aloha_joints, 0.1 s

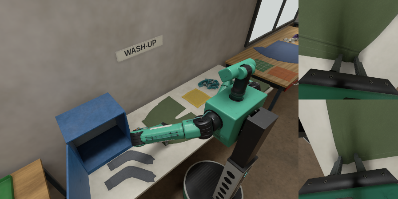R joints 67 41 -126 126 -139 64 13, 293 -173 15, 0 1 -100, 100 0 0, 35. L joints 71 53 -119 114 -123 57 -16, 410 270 15, 0 0 -100, -100 0 0, 35. Torso joints 768. Base. Camera -308 831 1326, 64 -40 -65, -58 -81 -8
[1.244, 0.920, -2.080, 1.987, -2.150, 0.992, -0.275, 0.32, 1.168, 0.710, -2.197, 2.207, -2.426, 1.123, 0.232, 0.32, 0.768, 0.000, 0.000, 0.000]

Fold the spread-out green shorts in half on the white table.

[1.241, 0.915, -2.079, 1.976, -2.145, 0.988, -0.281, 0.26, 1.170, 0.709, -2.195, 2.200, -2.420, 1.119, 0.226, 0.25, 0.767, 0.000, 0.000, 0.000]
